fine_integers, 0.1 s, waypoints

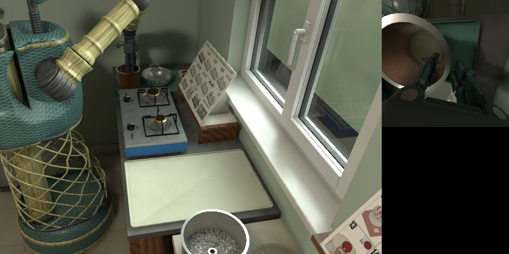R 560 289 113, 0 0 -100, 56 83 0, 38. Base. Camera -41 -1590 1006, 40 72 -57, 89 -46 5
56033,28878,11268,-9259,-30020,-72,3817,0,0,0

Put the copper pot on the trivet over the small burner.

56097,28876,9812,-9046,-30117,-144,3819,25,0,8
